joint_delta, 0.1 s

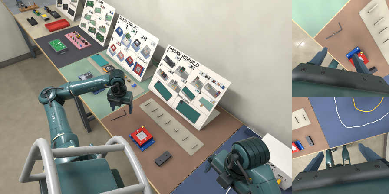R joints 114 34 -74 97 -64 115 -108, 393 -139 272, 0 0 -100, 0 -100 0, 110. L joints 125 85 -107 115 -80 104 -109, 353 402 123, 1 -1 -100, 64 -77 1, 80. Torso joints 255. Base. Camera 74 -171 890, 41 55 -73, 81 -59 1

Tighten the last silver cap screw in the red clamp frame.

L500519508483483520525500 B500500500
